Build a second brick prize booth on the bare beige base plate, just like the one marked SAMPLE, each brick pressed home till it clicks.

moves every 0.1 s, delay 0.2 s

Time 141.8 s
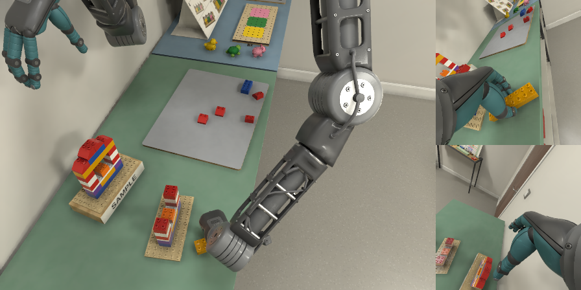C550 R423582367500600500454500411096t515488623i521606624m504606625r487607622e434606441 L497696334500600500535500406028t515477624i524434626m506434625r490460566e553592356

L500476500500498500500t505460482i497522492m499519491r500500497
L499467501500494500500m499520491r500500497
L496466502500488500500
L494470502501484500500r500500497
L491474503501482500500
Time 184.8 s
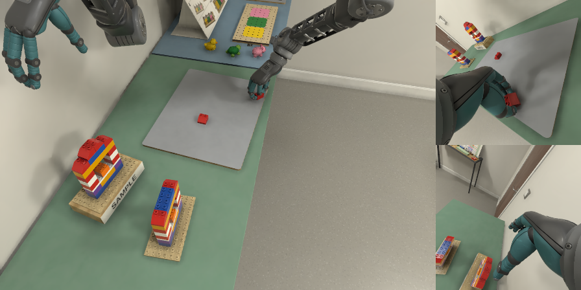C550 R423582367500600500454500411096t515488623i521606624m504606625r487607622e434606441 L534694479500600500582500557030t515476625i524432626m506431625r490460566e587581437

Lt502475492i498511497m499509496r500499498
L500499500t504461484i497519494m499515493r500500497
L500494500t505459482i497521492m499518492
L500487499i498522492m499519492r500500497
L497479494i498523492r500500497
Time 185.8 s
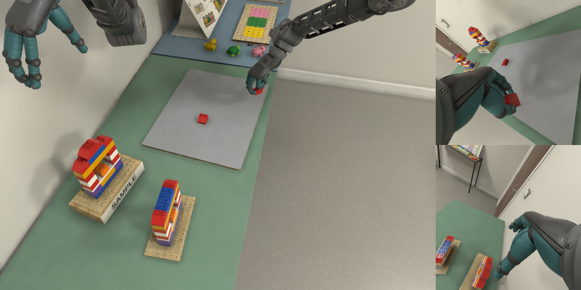C550 R424582367500600500454500411096t515488623i521606624m504606625r487607622e434606441 L529681469500600501584499554025t515474624i523434626m505433625r490460559e598574431

L472487452499509500500
L472487452499510501500
L472487451500510501500r500499499
L472487451500509501500
L472487452500509500500
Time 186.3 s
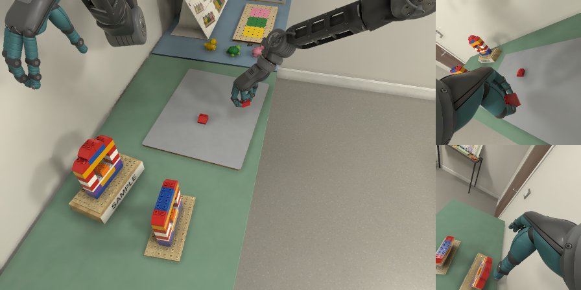C550 R423582367500600500454500411096t515488623i521606624m504606625r487607622e434606441 L515674443500600500592500540025t515474624i523434626m505434625r490459557e603573418

L472488452500510500500r499499499
L472488451500510500500
L472487451500510500500e491510454
L472487452500509500500e488509452
L472487452500509500500
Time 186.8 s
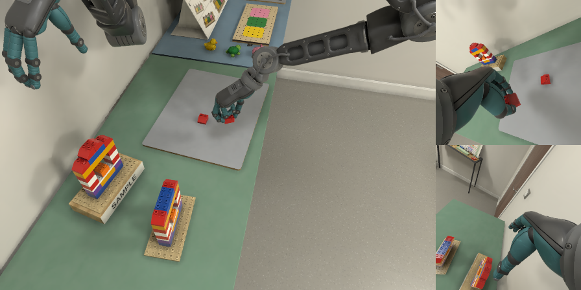C550 R423582367500600500454500411096t515488623i521606624m504606625r487607622e434606441 L501668417500600500597500523025t515474624i523434626m505434625r489457556e602577399

L473488453500510500500
L473488452500510500500
L473487452500509500500
L472487452501509500500
L472487452501510500500
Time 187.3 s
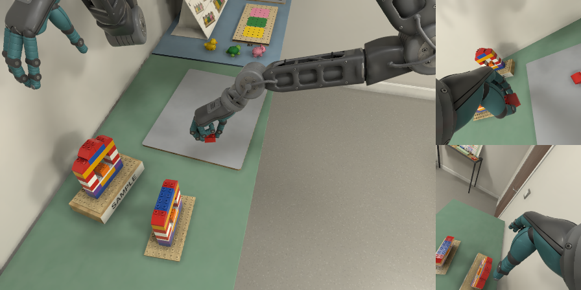C550 R423582367500600500454500411096t515488623i521606624m504606625r487607622e434606441 L487661391500600499600500506025t515474624i523434626m505434625r489457556e594579375

L472487452500510500500
L472487452500509500500
L473488452501508500500t504460482
L473488453501507500500
L474490456500505500500
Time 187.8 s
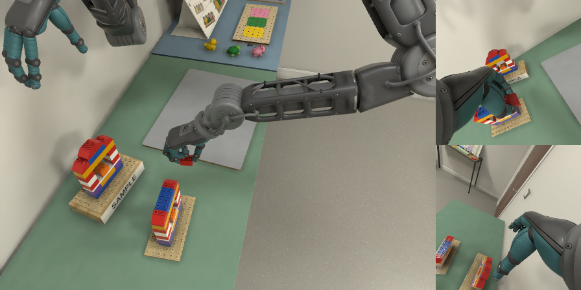C550 R423582367500600500454500411096t515488623i521606624m504606625r487607622e434606441 L473655366500600500599500489025t515474624i523434626m505434625r489457556e582576355

L478498463500503500500
L483505472
L491510484
L497510494
L501507500
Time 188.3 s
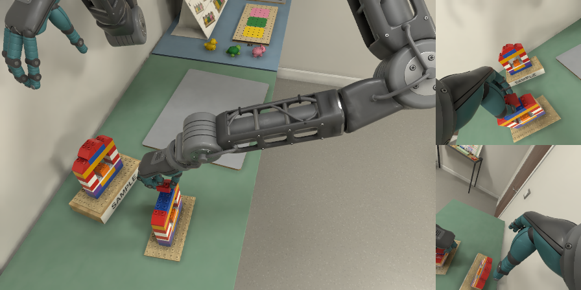C550 R423582367500600500454500411096t515488623i521606624m504606625r487607622e434606441 L464655348500600500599500484025t514474624i523434626m505433625r489457556e571575346

hold
hold
L500500500
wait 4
L500503502
L501506503501499500500
L501506502
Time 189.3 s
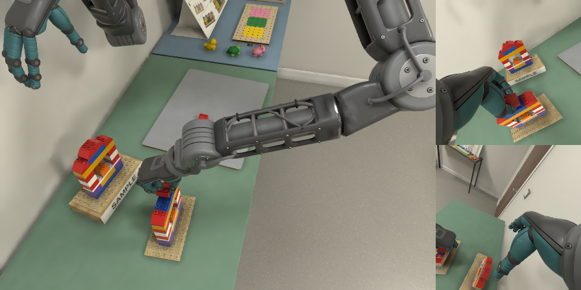C550 R423582367500600500454500411096t515488623i521606624m504606625r487607622e434606441 L464657348500600500599500484025t514474624i523434626m505433625r489457556e571576347

L501505501501499501500
L500504500
L501504500
L501504500
L501505501
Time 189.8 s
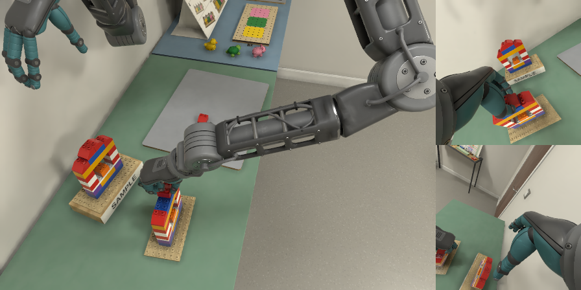C550 R423582367500600500454500411096t515488623i521606624m504606625r487607622e434606441 L464659349499600501599501485025t514474624i523434626m505433625r489457556e571577348

L502507502
L502509502
L503510502
L503510503
hold
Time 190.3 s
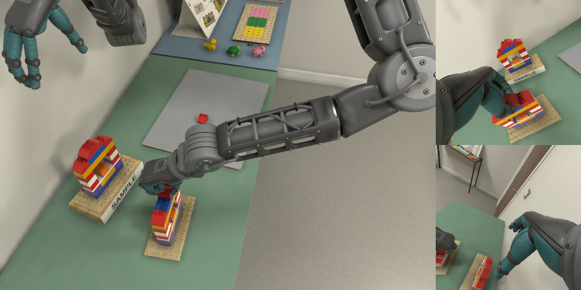C550 R423582366500600500454500411096t515488623i521606624m504606625r487607622e434606442 L464660349499600501599502485025t514474624i523434625m505434625r489457556e571577348

hold
L502505501t504469488i499517494m500514494e498498497
L500501500t501489498i500506499m500505499
L499500500t500501500i500499500m500499500
L500500501t499503500i499497500m500497500
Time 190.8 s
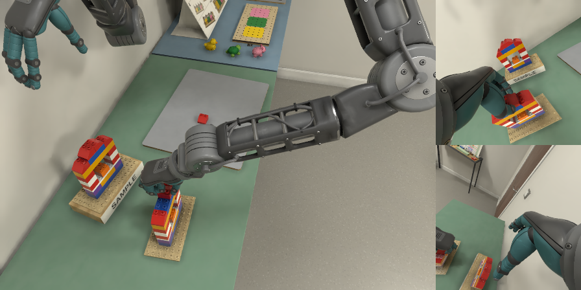C550 R423582367500600500454500411096t515488623i521606624m504606625r487607622e434606442 L464660349499600501599501485025t514474624i524434625m505433625r489457556e571577348

L500495501t500504500i499495500m500495500
L501489502t500506500i500492500m500492500r500502504
L502482510t501504500i500495500m500495500r501501505
L505481522t501502500m501498500r500500506
L507489538500501499500i501500500r500501506
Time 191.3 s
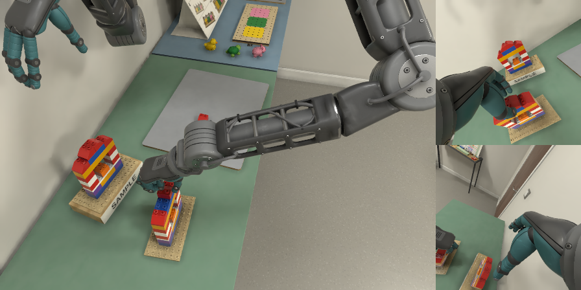C550 R423582367500600500454500411096t515488623i521606624m504606625r487607622e434606441 L464657349499600501599501485039t514480624i523427626m505426625r489458558e571576347

L510500548500502500500t500499500r500501505
L511508554500503500500
L511513554500503500500
L510515553500503500500
L511517553500503500500
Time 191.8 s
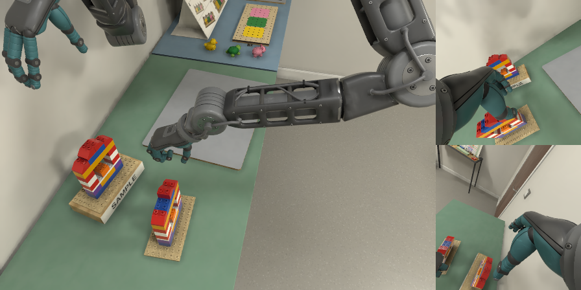C550 R424582367500600500454500411096t515488623i521606624m504606625r487607622e434606441 L469656375500600501598501482039t515480624i524426626m506426625r490459565e577580355

L511517553500503500500
L510518552500502500500
L510518552500502499500
L511518552500503499500
L511517553500503500500
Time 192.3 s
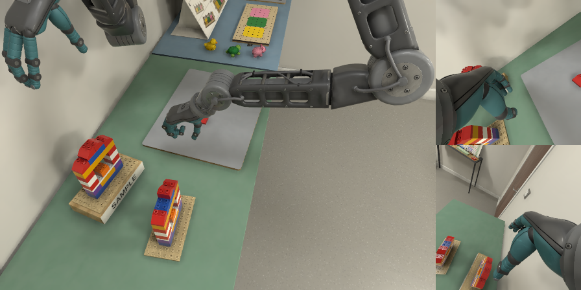C550 R423582367500600500454500411096t515488623i521606624m504606625r487607622e434606441 L474665402500600501597500477039t515480624i524426626m506426625r490459565e579589370

L511517552499503500500
L511517553499503500500e500511531
L511517552500503500500
L510518550500502500500
L510519547500502500500
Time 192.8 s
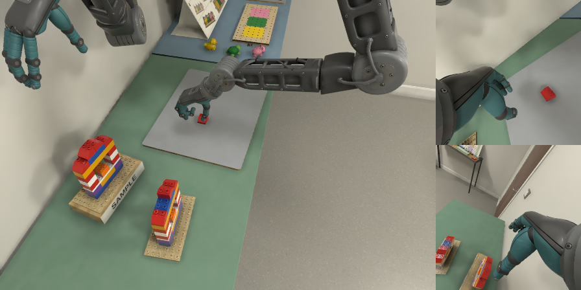C550 R423582367500600500454500411096t515488623i521606624m504606625r487607622e434606441 L478673430500600500596500472039t515480624i524426626m506426625r490459565e579595387

L508520538
L506521526
L503518513
L501513505
hold
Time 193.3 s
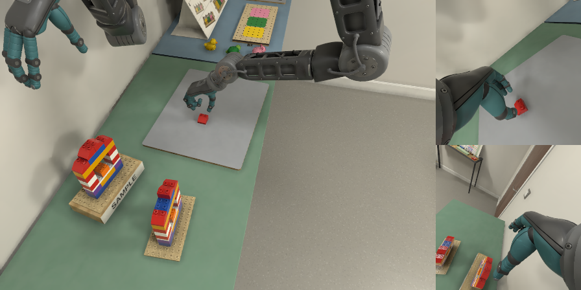C550 R423582367500600500454500411096t515488623i521606624m504606625r487607622e434606441 L481684448500600500596500470039t515480624i524426626m506426625r490459565e577598400

L500502499
hold
hold
L501505500
L501510500
L501516500
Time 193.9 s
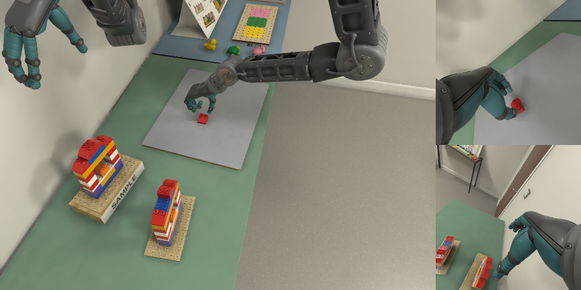C550 R423582367500600500454500411096t515488623i521606624m504606625r487607622e434606441 L481685447500600500596500470039t515480624i524426626m506426625r490459565e576598401

L501518500500501500500
L501515500
L500510499500500500500t500495500i500506500m500505500
L500505499
L500502500i500506500m500505500
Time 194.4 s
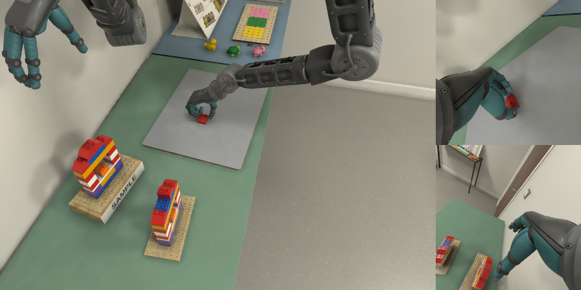C550 R423582367500600500454500411096t515488623i521606624m504606625r487607622e434606441 L482692448500600500595500469039t515480624i524426626m506426625r490459565e574600402

Lt500496500i500506500m500505500
Lt500501500i500502499m500505500
Lt501500500i499502499m500501500
Lt501484496i498508497m500506497r500500499
Lt503467489i498515496m499512495r500500497
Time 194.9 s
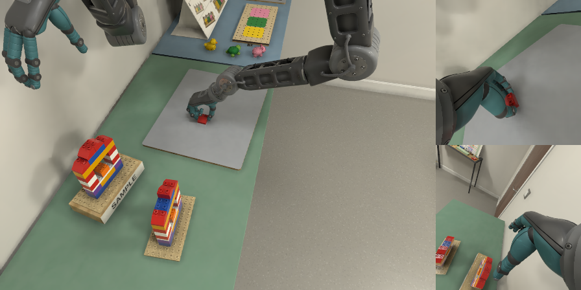C550 R423582367500600500454500411096t515488623i521606624m504606625r487607622e434606441 L482694447500600500595500470029t515478624i524433626m506433626r490459565e574600402

Lt505458482i497521493m499518492
L500497500t505460483r500500497
L500491500i497522492m499519491r500500497
L499483497
L498474491r500499497
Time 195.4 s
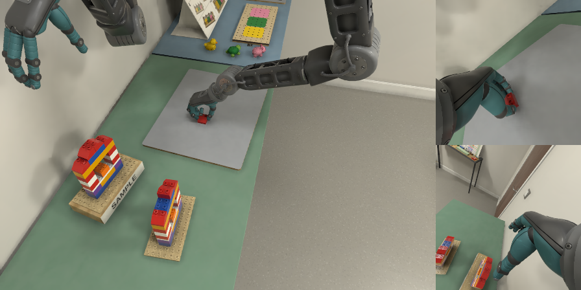C550 R423582367500600500454500411096t515488623i521606624m504606625r487607622e434606441 L482693447500600500595500470025t515474624i523433625m506433625r490459562e574599402

L495470479
L492471464500499500500
L490475453t504461482m499518492r500499497
L489478449500498500500e500491460
L489479449500498500500
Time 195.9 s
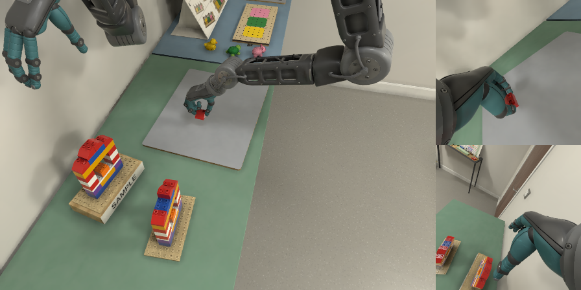C550 R423582367500600500454500411096t515488623i521606624m504606625r487607622e434606442 L480680436500600500596500471025t515474624i523434625m506434625r490458558e578596390

L489480449500498500500
L489481448500497500500
L489481448
L489480448500498500500
L489480448500498500500
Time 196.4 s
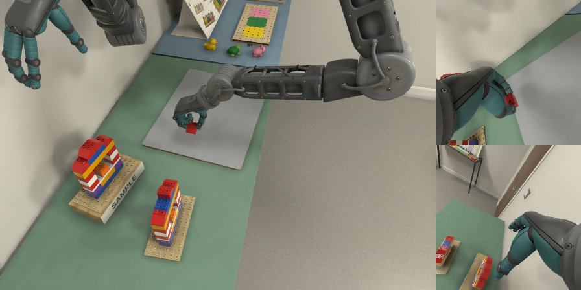C550 R423582367500600500454500411096t515488623i521606624m504606625r487607622e434606442 L476670412500600500597500474025t514474624i522434625m505433625r490457556e578591375

L489480448500497500500
L489480448500497500500
L489480448500498500500
L489480448500498500500
L489481448500498500500
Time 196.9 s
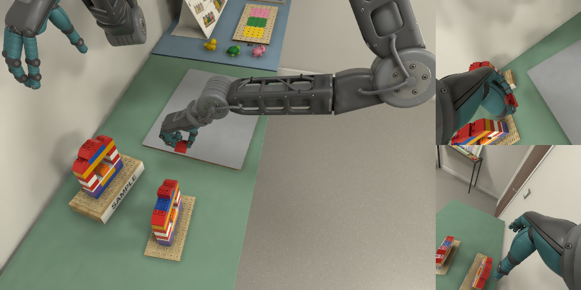C550 R423582367500600500454500411096t515488623i521606624m504606625r487607622e434606442 L471660384500600500598500478025t514474624i522434625m505433625r490457556e577583359

L489482448500497500500
L489485448
L489488449500498500500
L491497455
L493508466
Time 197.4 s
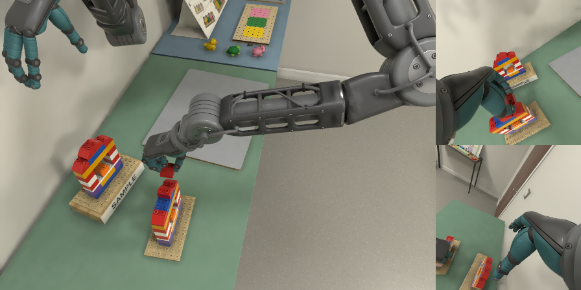C550 R423582367500600500454500411096t515488623i521606624m504606625r487607622e434606442 L466650357500600500598500482025t514474624i522434625m505433625r490457556e574574347

L495515479e489500494
L498515491
L500510498
Lt503461482m500519492r500499500
hold
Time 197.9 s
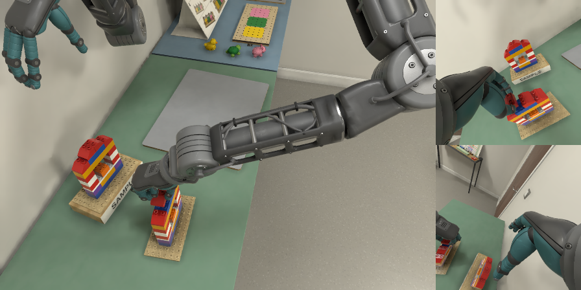C550 R423582367500600500454500411096t515488623i521606624m504606625r487607622e434606442 L463654341500600500599500483025t514474624i522434625m505433625r490457556e569573343

hold
hold
hold
hold
L501502502500499500500
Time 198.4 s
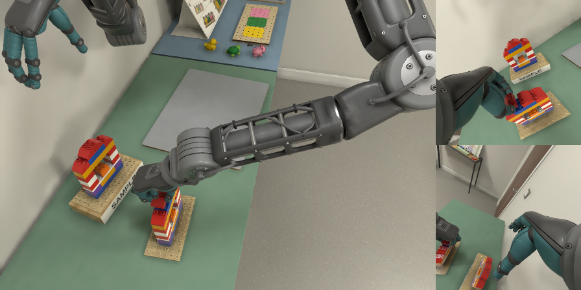C550 R423582367500600500454500411096t515488623i521606624m504606625r487607622e434606442 L463655341500600500599500483025t513473624i522434625m505433625r490457556e569573343

L502504503501498500500
L502507503502498500500
L501508501502498500500
L500507501
L500505501
